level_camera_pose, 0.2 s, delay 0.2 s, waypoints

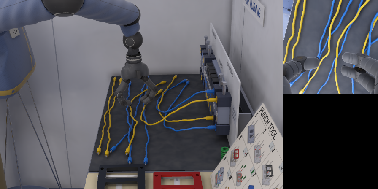R -42 729 1576, 3 100 -4, 94 -1 35, 44, tips 0 -34 159, 15 32 160, -15 33 160. Base. Camera 821, -1 40 92, 100 3 0
R490682644503600496594499535044t500500500i500500500m500500500 B500500500

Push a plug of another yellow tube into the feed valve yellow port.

R491682647501600496594500535036t500506500i500492500m500492500
